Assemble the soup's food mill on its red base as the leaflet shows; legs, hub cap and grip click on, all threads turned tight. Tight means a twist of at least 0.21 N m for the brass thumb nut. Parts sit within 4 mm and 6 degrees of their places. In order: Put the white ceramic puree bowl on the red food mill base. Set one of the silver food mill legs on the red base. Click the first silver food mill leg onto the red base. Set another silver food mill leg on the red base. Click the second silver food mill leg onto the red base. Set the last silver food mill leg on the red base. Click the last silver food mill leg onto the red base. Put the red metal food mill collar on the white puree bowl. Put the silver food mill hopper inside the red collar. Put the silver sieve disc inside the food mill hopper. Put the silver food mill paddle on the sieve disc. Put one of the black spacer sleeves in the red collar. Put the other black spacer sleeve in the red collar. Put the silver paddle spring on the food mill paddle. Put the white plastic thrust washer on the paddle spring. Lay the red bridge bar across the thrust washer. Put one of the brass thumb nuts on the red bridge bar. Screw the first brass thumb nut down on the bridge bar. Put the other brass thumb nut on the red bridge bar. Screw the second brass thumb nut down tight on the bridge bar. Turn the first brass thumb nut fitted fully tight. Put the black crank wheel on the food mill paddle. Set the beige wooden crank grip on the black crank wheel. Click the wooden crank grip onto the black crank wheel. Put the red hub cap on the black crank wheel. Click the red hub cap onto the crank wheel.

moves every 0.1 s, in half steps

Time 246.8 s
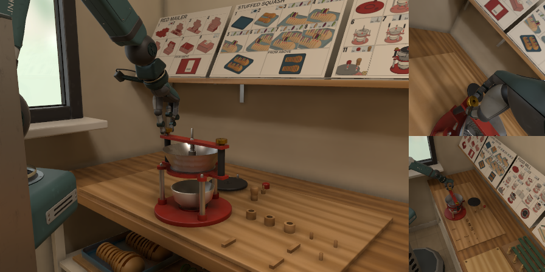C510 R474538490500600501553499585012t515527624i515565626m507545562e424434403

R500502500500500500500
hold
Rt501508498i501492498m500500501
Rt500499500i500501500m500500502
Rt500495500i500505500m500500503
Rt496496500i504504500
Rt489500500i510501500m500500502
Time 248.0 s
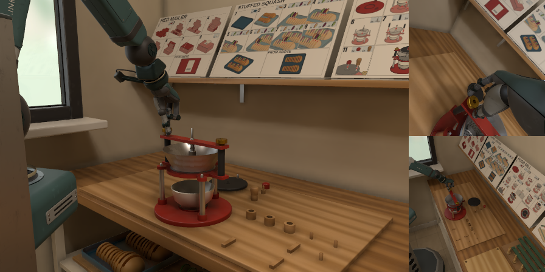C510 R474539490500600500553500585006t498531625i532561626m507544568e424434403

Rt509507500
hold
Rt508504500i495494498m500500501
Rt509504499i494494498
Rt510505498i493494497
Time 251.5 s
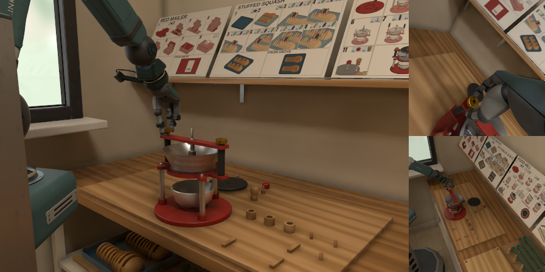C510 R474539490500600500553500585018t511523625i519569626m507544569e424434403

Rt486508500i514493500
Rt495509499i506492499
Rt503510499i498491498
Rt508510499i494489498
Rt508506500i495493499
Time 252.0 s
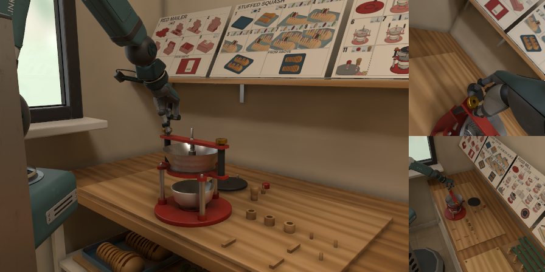C510 R474539490500600500553500585002t501534624i530559625m507544569e424434403

Ri495494499
Rt508504500
Rt509504499i494495497
Rt510505498i493495497
Rt511505498i492495497
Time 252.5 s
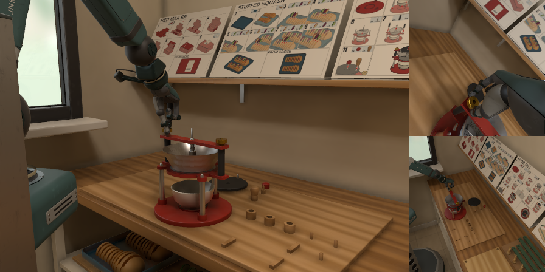C510 R474539490500600500553500585007t505531625i525562626m507544569e424434403

Rt512506498i493494498
Rt511508498i494492498
Rt509509498
Rt505500500i498501500
Rt503497500i499503500
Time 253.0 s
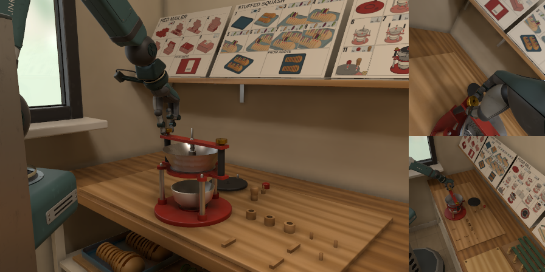C510 R474539490500600500553500585012t515528625i515565626m507544569e424434403

Rt502496500i499505500
Rt498497500i502503500
Rt490499500i508501500
Rt484504500i514496500
Rt484507499i515493499
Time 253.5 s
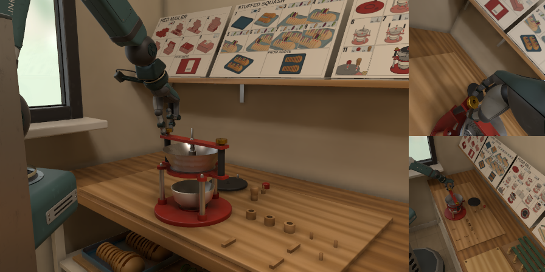C510 R474539490500600500553500585017t508524625i523568626m507544569e424434403

Rt491508499i509492499
Rt499509500i501491499
Rt506510500i495490499
Rt508510499i494490498
Rt508505500i495493498
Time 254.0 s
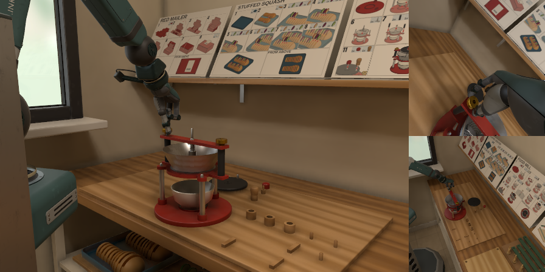C510 R474539490500600500553500585003t501534625i530559626m507544569e424434403

Rt508505499i495494497
Rt509504499i494494497
Rt510505498i493495497
Rt512505498i493494497
Rt512506498i493494497
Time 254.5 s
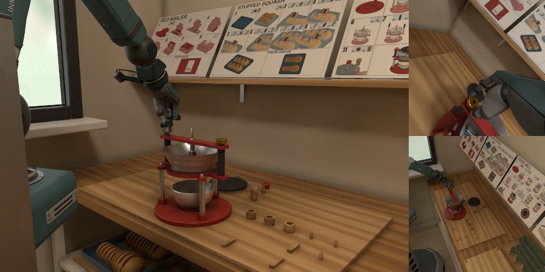C510 R474539490500600500553500585009t505530624i523563626m507544569e424434403

Rt512507498i494492498
Rt510509498
Rt508510498i498491498
R500500500t503498500i498502500
Rt502495500i498505500
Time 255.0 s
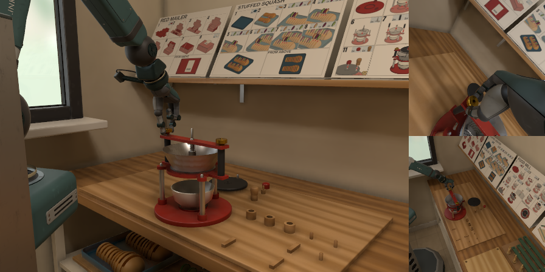C510 R474539490500600500553499585012t515527625i515565626m507544569e424434403

Rt500496500i499504500
Rt494498500i506502500
Rt487502500i513498500
Rt484506500i516494500
Rt487508499i511492499
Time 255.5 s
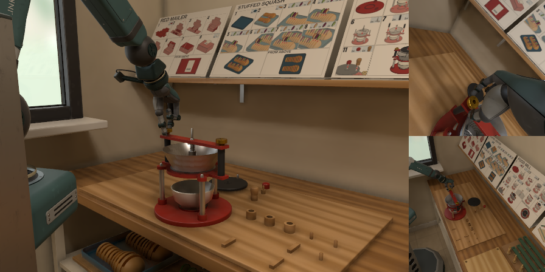C510 R474539490500600500553500585017t507524625i524568626m507544569e424434403

Rt496509500i504492499
Rt504510499i497491498
Rt508510499i494490498
Rt508506500i495493499
Ri495494498
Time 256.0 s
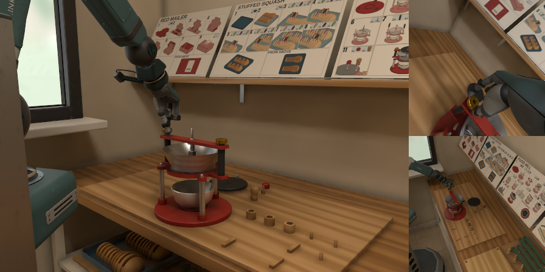C510 R474539490500600500553500585003t501534624i529559626m507544569e424434403

Rt508504500i495495498
Rt509504499i494495498
Rt511505498i493495497
Rt512506498i493494497
Rt512507497i493493497
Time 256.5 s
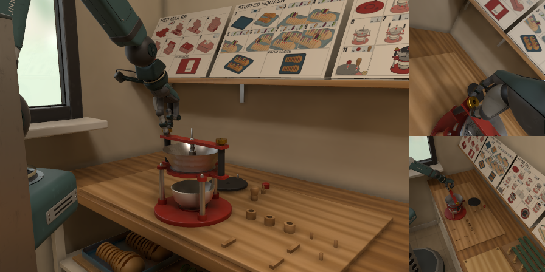C510 R474539490500600500553500585009t506530625i523563626m507544569e424434403

Rt511508498i495492498
hold
Rt505500500i498501500
Rt503497500i499504500
Rt502496500i499505500
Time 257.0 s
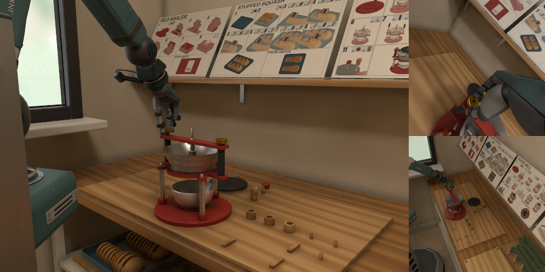C510 R474539490500600500553500585015t516526625i515566626m507544569e424434403

Rt497497500i503503500
Rt489500500i509500500
Rt484505500i515495500
Rt484508499i514493499
Rt492509499i507492499
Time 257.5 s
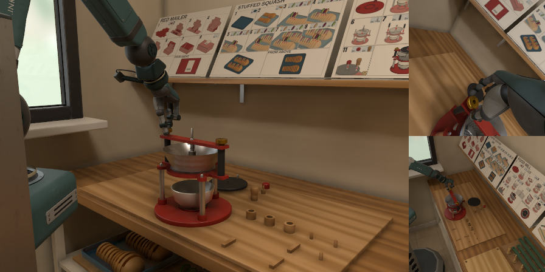C510 R474539490500600500553500585013t501527625i529565626m507544569e424434403

Rt501510500i499491499
Rt507510499i495490498
Rt509507500i495492498
Rt508505500
Rt509504500i495494498
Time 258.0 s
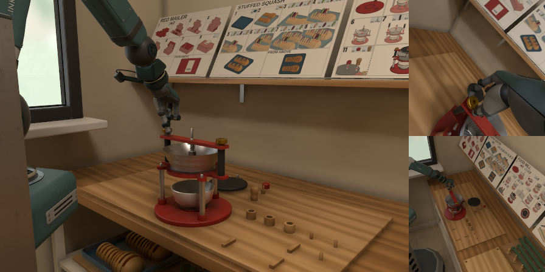C510 R474539490500600500553500585002t501534624i529559626m507544569e424434403

Rt509504499i494495498
Rt510504499i493495498
Rt512505498i493494497
Rt512506498i493494497
Rt511508498i493493498
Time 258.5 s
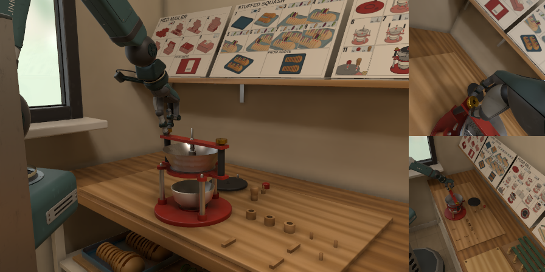C510 R474539490500600500553500585009t508529625i522563626m507544569e424434403

Rt510509498
Rt505500500i497501500
R500500500t503497500i499503500
Rt502495500i499505500
Rt500496499i501504499
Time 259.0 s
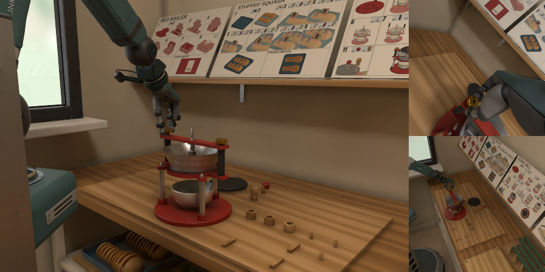C510 R474539490500600500553500585016t516525625i515567626m507544569e424434403

Rt492499499i507501499
Rt485503500i513497500
Rt483507500i515493500
Rt489509500i510492500
Rt498510499i503491499
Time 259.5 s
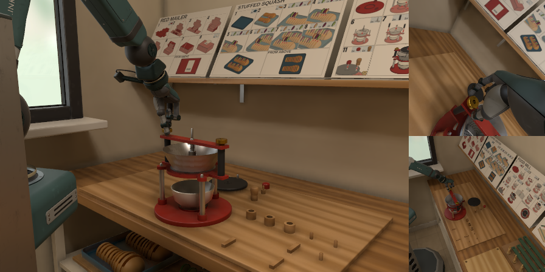C510 R474539490500600500553500585010t499528625i531563626m507544569e424434403

Rt505510500i496490499
Rt508510499i494490498
Rt508505500i495493498
Rt508505500i495494498
Rt509504499i495494497
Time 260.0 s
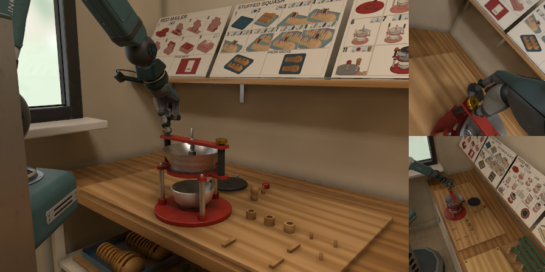C510 R474539490500600500553500585003t501533625i528559626m507544569e424434403

Rt510504499i494495498
Rt512505498i493495497
Rt512506498i492494497
Rt512507498i493493497
Rt511508498i495492498
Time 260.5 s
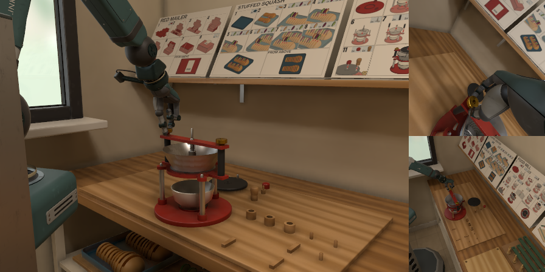C510 R474539490500600500553500585011t510528625i518564626m507544569e425434403

Rt509509498
Rt505499500i499501500
Rt503496500i499504500
Rt501496500i499504500
R500500500t495497500i504503500
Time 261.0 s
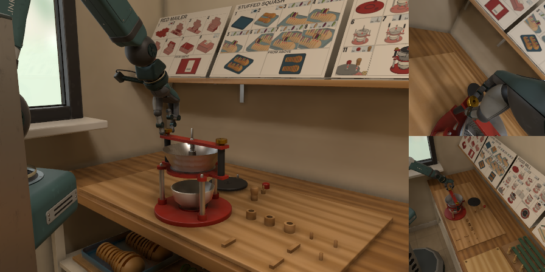C510 R474539490500600500553500585017t517524625i515568626m507544569e424434403

Rt488501500i511499500
Rt483506500i515494500
Rt485508500i513492500
Rt494509499i506492499
Rt503510499i498491498
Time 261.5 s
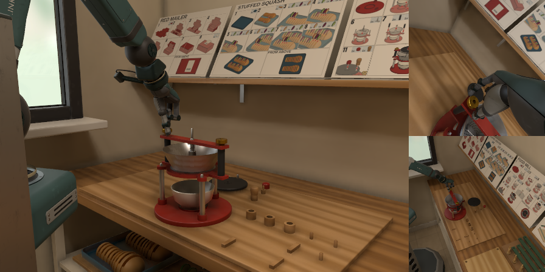C510 R474539490500600500553500585008t498530625i532562626m507544569e424434403

Rt508511499i494490498
Rt509505500
Ri496494498
Rt508504500i495494498
Rt509504499i494495497
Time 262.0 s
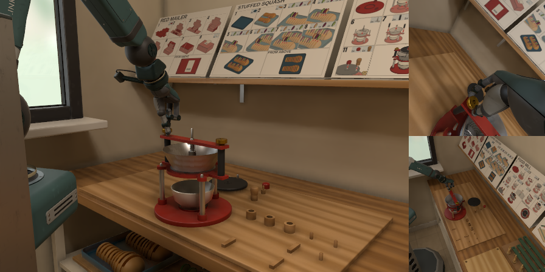C510 R474539490500600500553499585003t502533625i528559626m507544569e424434403

Rt511504498i493495497
Rt512505498i493495497
Rt512506498i493494498
Rt511508498i494493498
Rt509509498
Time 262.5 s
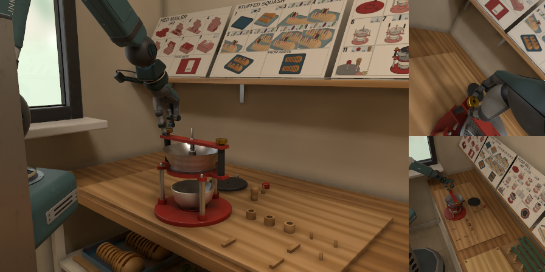C510 R474539490500600500553500585012t511528625i517565626m507544569e425434403

R500500500t505500500i497500500
Rt504497500i499503500
Rt503496500i499505500
Rt499497500i502503500
Rt490499500i508501500
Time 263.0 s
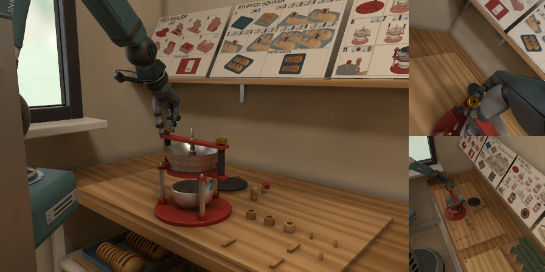C510 R474539490500600500553500585017t517524625i515568626m507544569e425434403

Rt484504500i514496500
Rt484508500i515493500
Rt491509499i509492499
Rt500510499i501491499
Rt506510499i495490498
